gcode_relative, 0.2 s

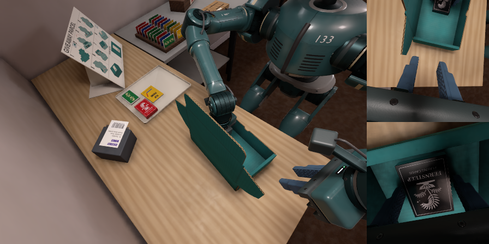R 492 -16 20, 0 0 -100, -99 11 0, 77. L 553 221 253, -5 -41 -91, -99 12 0, 30. Base. Camera 746 175 617, -29 -48 -83, -74 66 -12

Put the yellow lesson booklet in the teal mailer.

T1 G91 G1 X-0.7 Y-0.7 Z39.9
